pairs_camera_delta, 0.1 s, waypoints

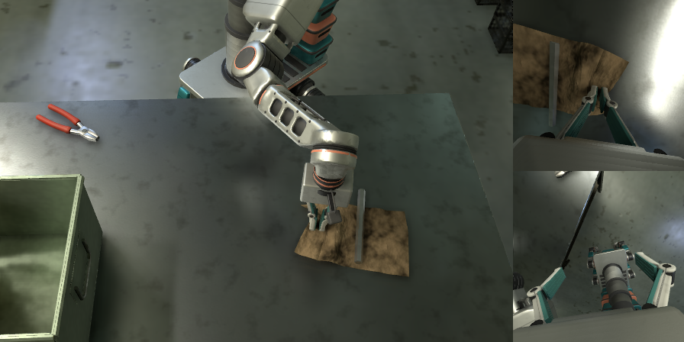R -257 -456 1326, -2 59 81, -68 -60 42, 144. L 137 116 1235, -3 59 81, -99 -13 6, 7. Camera 1083, 2 -59 -81

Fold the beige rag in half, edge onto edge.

R: position x=+0 y=+0 z=+0 grip=+1 | L: position x=+29 y=-24 z=-41 rotation rx=-0.4 ry=+0.5 rz=+0.3 grip=-3
